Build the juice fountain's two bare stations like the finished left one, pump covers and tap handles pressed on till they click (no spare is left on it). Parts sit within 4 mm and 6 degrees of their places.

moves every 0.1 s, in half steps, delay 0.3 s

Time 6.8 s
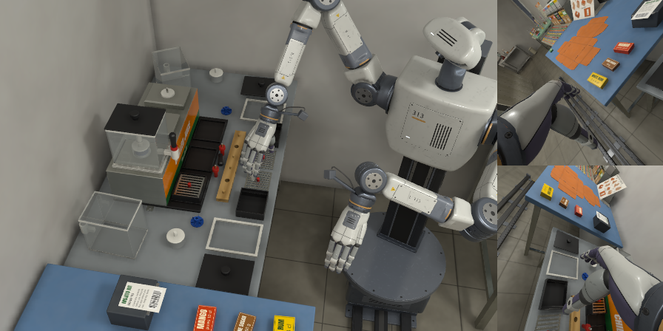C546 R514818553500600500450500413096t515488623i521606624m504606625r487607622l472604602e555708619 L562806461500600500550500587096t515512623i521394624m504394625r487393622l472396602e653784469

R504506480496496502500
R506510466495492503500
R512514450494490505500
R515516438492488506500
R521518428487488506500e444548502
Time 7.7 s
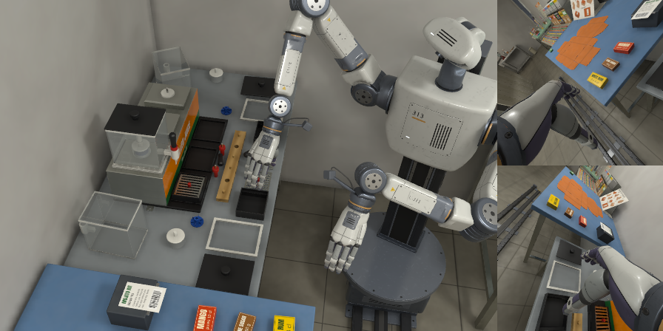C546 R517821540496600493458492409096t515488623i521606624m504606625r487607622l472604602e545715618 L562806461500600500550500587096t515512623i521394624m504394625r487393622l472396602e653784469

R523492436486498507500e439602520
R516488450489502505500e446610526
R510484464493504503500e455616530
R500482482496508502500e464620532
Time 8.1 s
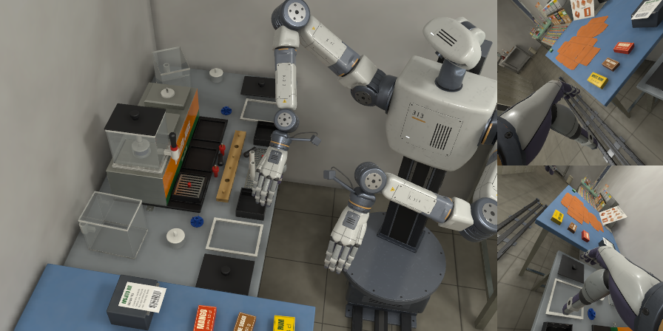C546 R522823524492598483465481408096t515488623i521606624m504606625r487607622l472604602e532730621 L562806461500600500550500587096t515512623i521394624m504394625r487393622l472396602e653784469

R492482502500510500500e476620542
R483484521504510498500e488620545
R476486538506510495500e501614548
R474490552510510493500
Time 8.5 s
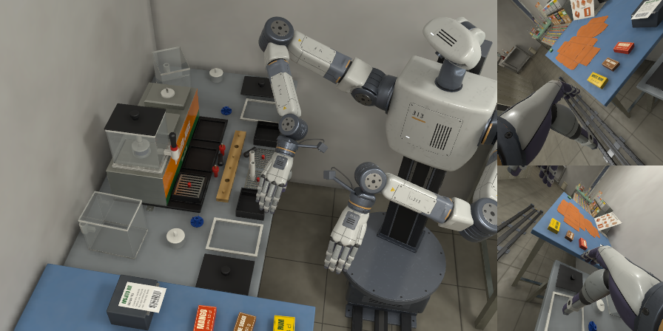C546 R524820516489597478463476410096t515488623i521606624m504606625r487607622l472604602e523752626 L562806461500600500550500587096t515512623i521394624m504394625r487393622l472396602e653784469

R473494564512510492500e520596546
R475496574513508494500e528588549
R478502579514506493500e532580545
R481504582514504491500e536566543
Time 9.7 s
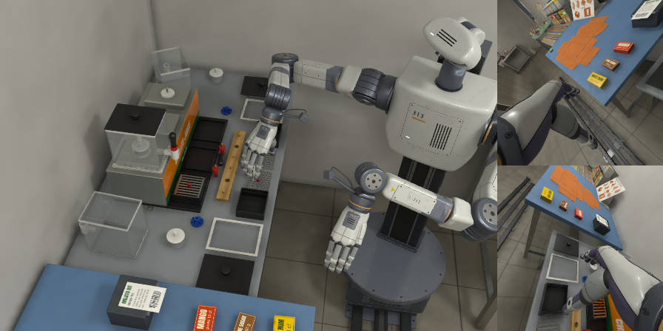C546 R514818551500600498450498413096t515488623i521606624m504606625r487607622l472604602e535799650 L562806461500600500550500587096t515512623i521394624m504394625r487393622l472396602e653784469

hold
hold
R498500523501504502500
R494500549503508505500
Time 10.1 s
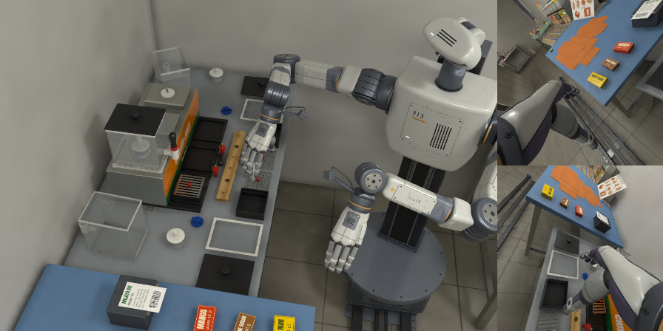C546 R514818553500600500450500413096t515488623i521606624m504606625r487607622l472604602e536800651 L562806461500600500550500587096t515512623i521394624m504394625r487393622l472396602e653784469

R494500580502512508500
R492500599502514510500
R490502611502516510500e586562541
R489502613503516512500e589550538
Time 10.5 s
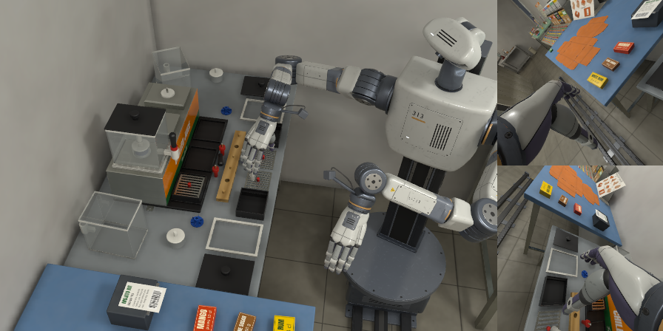C546 R514818557499600500448500415096t515488623i521606624m504606625r487607622l472604602e539803653 L562806461500600500550500587096t515512623i521394624m504394625r487393622l472396602e653784469

R489500613505516511500
R489500612505516511500
R489500612505516511500
R489500613503516512500
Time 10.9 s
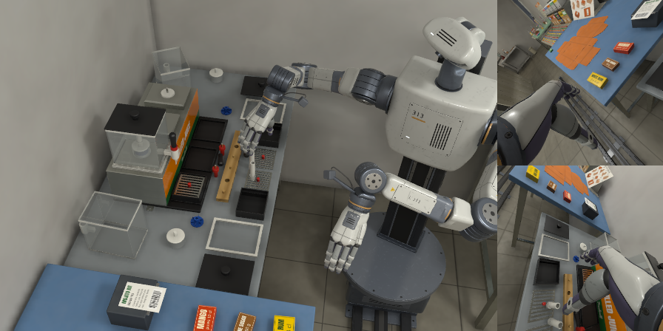C546 R511818578492600502440496420096t515488623i521606624m504606625r487607622l472604602e555816660 L562806461500600500550500587096t515512623i521394624m504394625r487393622l472396602e653784469

R489500613503516512500
R489500613503518512500
R489500612505518511500
R488500610505516511500
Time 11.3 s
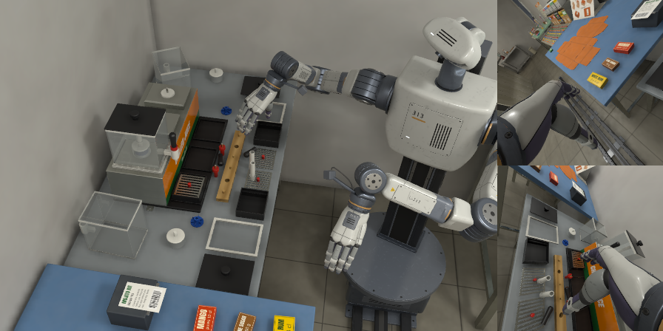C546 R509818601485599506432493427096t515488623i521606624m504606625r487607622l472604602e572824664 L562806461500600500550500587096t515512623i521394624m504394625r487393622l472396602e653784469

R487502612505516511500
R489502613503516512500
R491500613503516512500
R494498613503518512500
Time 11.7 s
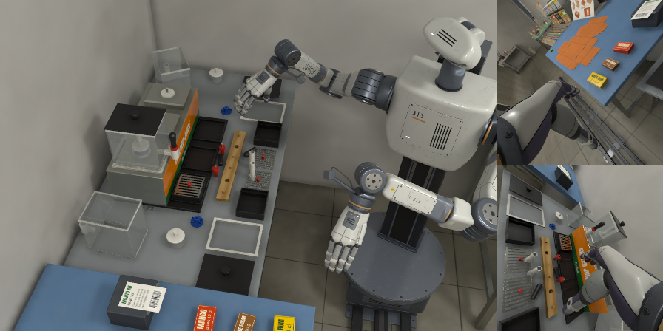C546 R507818623478597510424489436096t515488623i521606624m504606625r487607622l472604602e586828665 L562806461500600500550500587096t515512623i521394624m504394625r487393622l472396602e653784469

R499496611503518512500
R510496610503518512500
R523494609505518511500
R533490606505518511500
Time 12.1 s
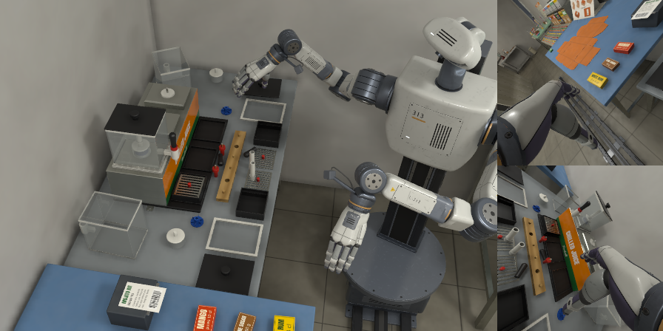C546 R505818646472595515418484444096t515488623i521606624m504606625r487607622l472604602e595830665 L562806461500600500550500587096t515512623i521394624m504394625r487393622l472396602e653784469

R544486603503518512500
R555484598503516512500
R565482591503516512500e534514484
R568482583504514509500e518522478
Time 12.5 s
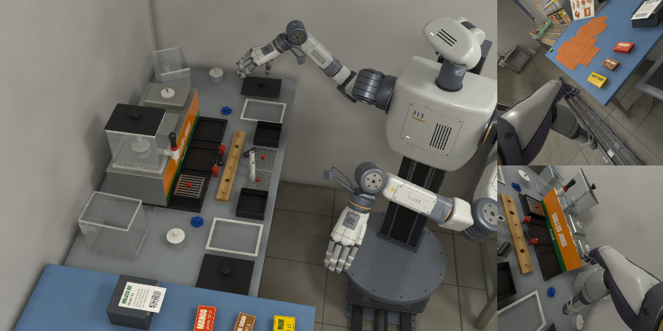C546 R509816668467592521414479454096t515488623i521606624m504606625r487607622l472604602e603831665 L562806461500600500550500587096t515512623i521394624m504394625r487393622l472396602e653784469

R560486567503512507500e516516483
R550488549503510505500e523504492
R532492529
R515496513501504502500
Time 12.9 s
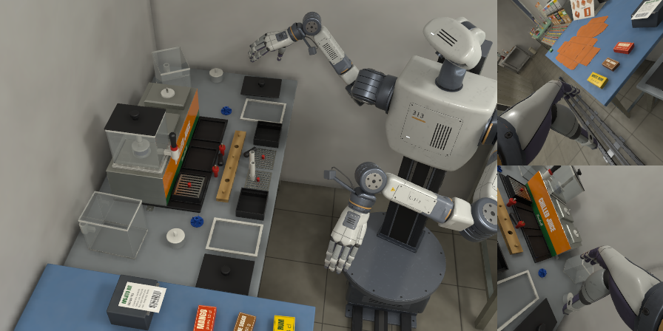C546 R521813687462589526411473463096t515488623i521606624m504606625r487607622l472604602e610833662 L563806461500600500550500587096t515512623i521394624m504394625r487393622l472396602e653784469

R503500505
hold
L500500500
hold
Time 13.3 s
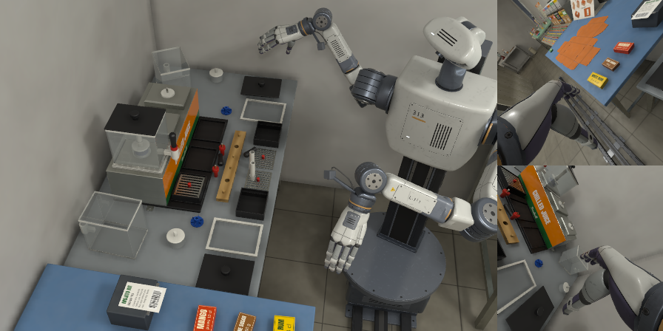C546 R528811694461587529410471467096t515488623i521606624m504606625r487607622l472604602e613834661 L563806461500600500550500587096t515512623i521394624m504394625r487393622l472396602e653784469

hold
L501494502499508503500
L502486504500516504500
L503478507498526505500
L504472509497532508500
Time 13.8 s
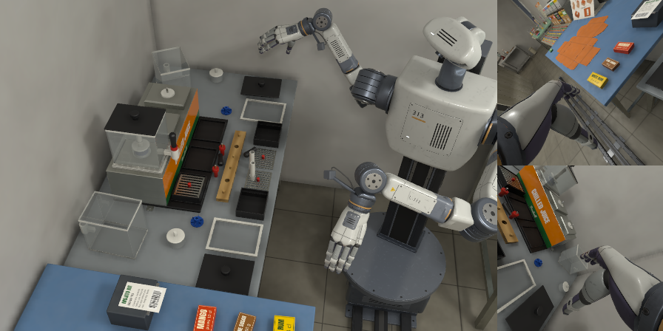C546 R528811694461587530410471468096t515488623i521606624m504606625r487607622l472604602e613834661 L562806461500600500550500587096t515512623i521394624m504394625r487393622l472396602e653784469

L504470509498536510500
L506470508498536510500
L504470509498536510500
L504468509498536510500
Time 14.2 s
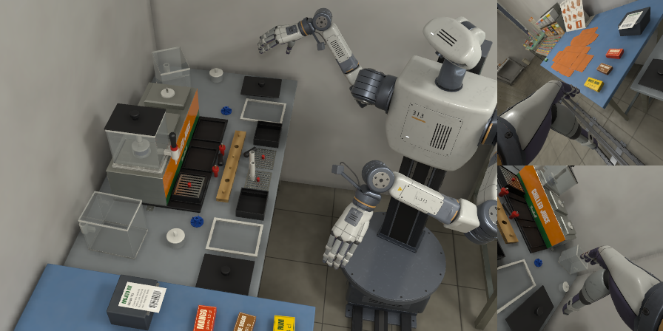C546 R528811694461587530410471468096t515488623i521606624m504606625r487607622l472604602e613834661 L563802462496600499563503578096t515512623i521394624m504394625r487393622l472396602e657784467

L504470509498536510500
L504470509498538510500
L504470509498538510500
L506468508498538510500
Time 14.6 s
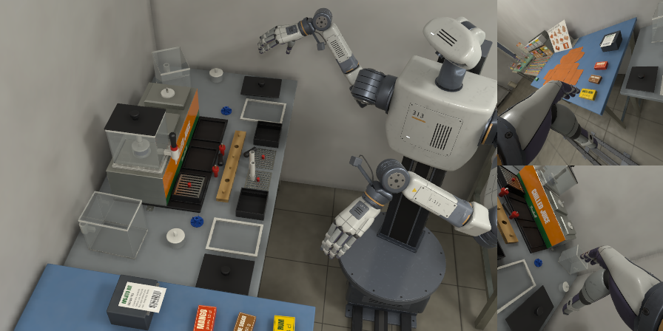C546 R528811694461587529410471468096t515488623i521606624m504606625r487607622l472604602e613834661 L563796464489599499580509560096t515512623i521394624m504394625r487393622l472396602e663785464

L504468509498536510500
L504468509498536510500
L504470509498536510500e509496496
L504470509498538510500
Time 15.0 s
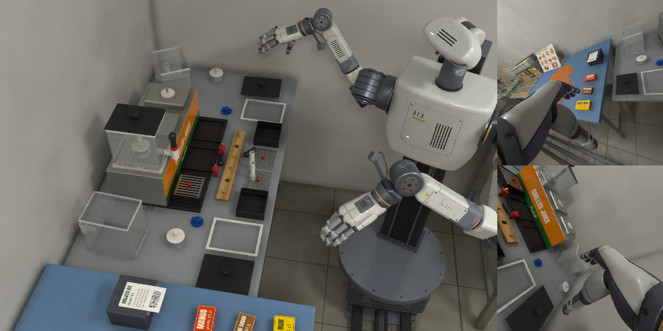C546 R528811694461587529410471468096t515488623i521606624m504606625r487607622l472604602e613834661 L564790466483599501592515537096t515512623i521394624m504394625r487393622l472396602e667786463

L504470509498538510500
L503468507498538510500
L503470507498536510500
L503468507498536510500
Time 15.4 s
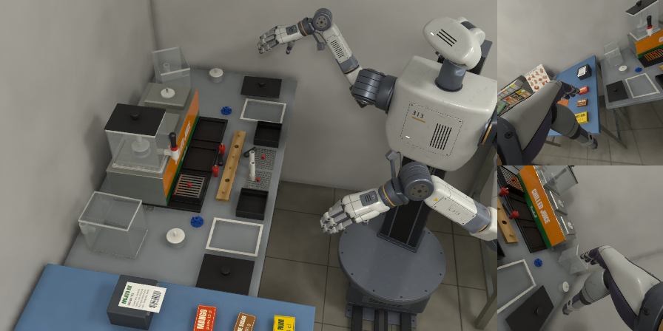C546 R528811694461587529410471468096t515488623i521606624m504606625r487607622l472604602e613834661 L565783468477597505597522513096t515512623i521394624m504394625r487393622l472396602e669786462

L504470509497536508500
L504468509495538509500
L504470509498538510500
L502472508498536510500
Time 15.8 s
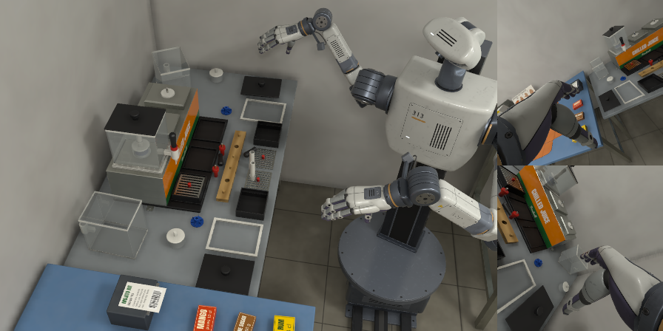C546 R528811694461587530410471468096t515488623i521606624m504606625r487607622l472604602e613834661 L565777469472596510595529488096t515512623i521394624m504394625r487393622l472396602e667786462

L501476506499530507500
L503480505498524505500
L502488504499514503500
hold
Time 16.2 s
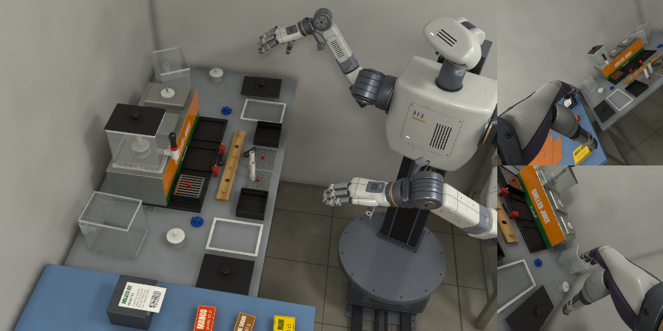C546 R528811694461587530410471468096t515488623i521606624m504606625r487607622l472604602e613834661 L566771471469594515587534464096t515512623i521394624m504394625r487393622l472396602e664784464

hold
L500500500500500500500
hold
hold
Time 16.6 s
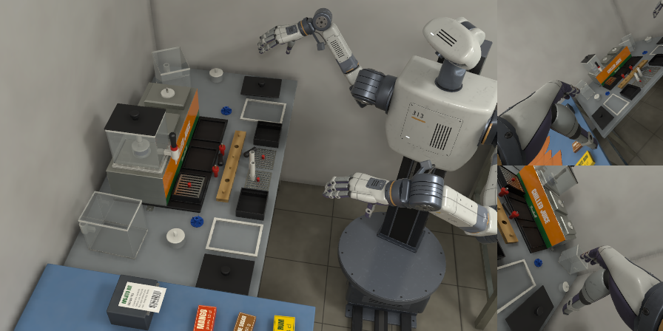C546 R528811694461587529410471468096t515488623i521606624m504606625r487607622l472604602e613834661 L566768472469593518581536454096t515512623i521394624m504394625r487393622l472396602e661782465

hold
Rt500499500i500502500
Rt500493497i500508496m500504498r500502499
Rt500485492i500517490m500513492r500509495l500505497
Rt499480487i500520487m500517489r500515491l499512491
Rt499482486i500519486m500518487r500516489l499515488
Rt500490491i500512489m500513490r500515488l498515486
Ri500506493m500508493r500511491
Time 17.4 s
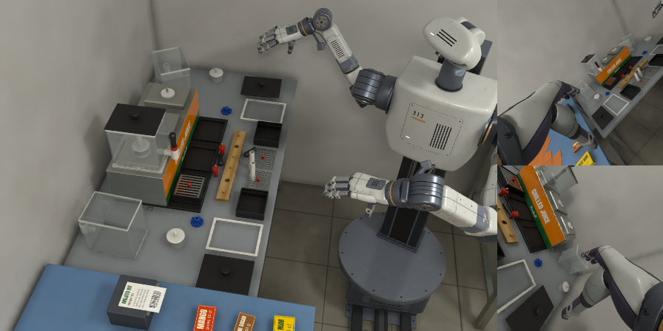C546 R528811694461587529410471468096t515478619i521614621m504614621r487612619l472606601e613834661 L566768472469593518581536454096t515512623i521394624m504394625r487393622l472396602e661782465

Rt501498498i500502497l498506492
Rl499503496
R498504487499496498500t500507506i500487510m500488510r500487510l502495505
R496512469498492496500t500512509i500488510r500487510l502495506
